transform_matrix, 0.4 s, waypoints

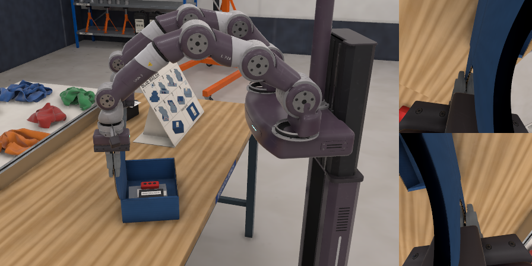R 575 -164 206, 3 1 -100, 100 0 3, 9. L 574 180 206, 1 0 -100, -100 0 -1, 7. Base. Camera 440 1313 821, -9 -91 -41, -100 10 -1
right matrix: -0.004 1.000 0.029 0.575 1.000 0.004 0.007 -0.164 0.007 0.029 -1.000 0.206; gripper: 0.009
left matrix: 0.002 -1.000 0.014 0.574 -1.000 -0.002 0.001 0.180 -0.001 -0.014 -1.000 0.206; gripper: 0.007
base: 0.000 0.000 0.000

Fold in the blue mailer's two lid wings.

right matrix: -0.004 1.000 0.026 0.575 1.000 0.004 0.006 -0.165 0.006 0.026 -1.000 0.206; gripper: 0.006
left matrix: 0.003 -1.000 0.017 0.575 -1.000 -0.003 0.000 0.180 0.000 -0.017 -1.000 0.206; gripper: 0.005
